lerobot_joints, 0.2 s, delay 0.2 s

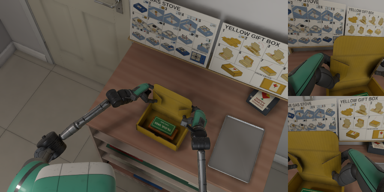R joints 38 31 -25 97 40 -51 52, 641 -124 136, 25 63 -73, 97 -21 15, 12, tips 13 36 122, 23 62 124, 6 63 123, -10 40 61, -21 39 55. L joints 48 24 -36 87 45 -47 47, 653 30 138, 15 -68 -71, -99 -6 -15, 7, tips 15 -40 121, 23 -62 124, 6 -61 123, -10 -40 61, -21 -39 56. Torso joints 241. Base. Camera -11 -256 1437, 44 23 -87, 44 -90 -2
{"right_j1.pos": 38.5, "right_j2.pos": 31.3, "right_j3.pos": -25.3, "right_j4.pos": 97.1, "right_j5.pos": 40.2, "right_j6.pos": -51.0, "right_j7.pos": 51.5, "right_grip.pos": 13, "right_thumb_x.pos": 13.2, "right_thumb_y.pos": 35.6, "right_thumb_z.pos": 121.7, "right_index_x.pos": 23.2, "right_index_y.pos": 62.3, "right_index_z.pos": 123.8, "right_middle_x.pos": 6.1, "right_middle_y.pos": 62.8, "right_middle_z.pos": 123.5, "right_ring_x.pos": -9.7, "right_ring_y.pos": 39.9, "right_ring_z.pos": 61.4, "right_little_x.pos": -20.6, "right_little_y.pos": 38.9, "right_little_z.pos": 55.2, "left_j1.pos": 48.0, "left_j2.pos": 23.9, "left_j3.pos": -35.5, "left_j4.pos": 87.4, "left_j5.pos": 45.0, "left_j6.pos": -47.2, "left_j7.pos": 47.4, "left_grip.pos": 7, "left_thumb_x.pos": 14.5, "left_thumb_y.pos": -39.8, "left_thumb_z.pos": 121.0, "left_index_x.pos": 23.1, "left_index_y.pos": -61.5, "left_index_z.pos": 123.9, "left_middle_x.pos": 6.0, "left_middle_y.pos": -61.4, "left_middle_z.pos": 123.3, "left_ring_x.pos": -9.5, "left_ring_y.pos": -40.4, "left_ring_z.pos": 61.4, "left_little_x.pos": -20.7, "left_little_y.pos": -39.5, "left_little_z.pos": 55.8, "t1.pos": 241.2, "forward.pos": 0.0, "left.pos": 0.0, "turn_left.pos": 0.0}

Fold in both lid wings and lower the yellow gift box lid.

{"right_j1.pos": 40.0, "right_j2.pos": 31.1, "right_j3.pos": -23.8, "right_j4.pos": 91.4, "right_j5.pos": 55.3, "right_j6.pos": -49.9, "right_j7.pos": 44.5, "right_grip.pos": 0, "right_thumb_x.pos": 14.7, "right_thumb_y.pos": 42.8, "right_thumb_z.pos": 121.0, "right_index_x.pos": 22.3, "right_index_y.pos": 57.7, "right_index_z.pos": 123.5, "right_middle_x.pos": 6.1, "right_middle_y.pos": 57.9, "right_middle_z.pos": 122.3, "right_ring_x.pos": -9.6, "right_ring_y.pos": 40.8, "right_ring_z.pos": 57.7, "right_little_x.pos": -20.7, "right_little_y.pos": 39.9, "right_little_z.pos": 52.7, "left_j1.pos": 49.5, "left_j2.pos": 23.1, "left_j3.pos": -33.9, "left_j4.pos": 81.1, "left_j5.pos": 60.8, "left_j6.pos": -46.7, "left_j7.pos": 38.0, "left_grip.pos": 0, "left_thumb_x.pos": 15.3, "left_thumb_y.pos": -42.9, "left_thumb_z.pos": 120.4, "left_index_x.pos": 23.1, "left_index_y.pos": -57.5, "left_index_z.pos": 122.9, "left_middle_x.pos": 6.1, "left_middle_y.pos": -58.1, "left_middle_z.pos": 123.0, "left_ring_x.pos": -9.5, "left_ring_y.pos": -41.3, "left_ring_z.pos": 57.0, "left_little_x.pos": -20.8, "left_little_y.pos": -39.7, "left_little_z.pos": 53.1, "t1.pos": 241.3, "forward.pos": 0.0, "left.pos": -0.2, "turn_left.pos": 0.0}
